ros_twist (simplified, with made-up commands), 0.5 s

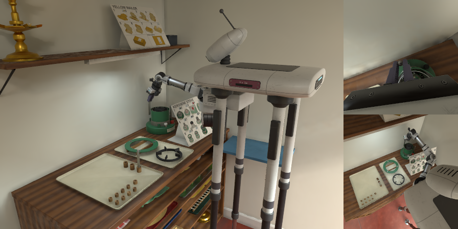R 904 -238 1095, 53 -2 -85, -10 -99 -4, 13. Base. Camera -401 1225 1613, 57 -76 -31, -80 -59 -2

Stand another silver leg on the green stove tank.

twist: {linear: {x: 0.000, y: -0.014, z: -0.024}, angular: {x: -0.06, y: 0.01, z: 0.09}}
gripper: {position: 0.000}
cmd_vel: {linear: {x: 0.000, y: 0.000}, angular: {z: 0.000}}
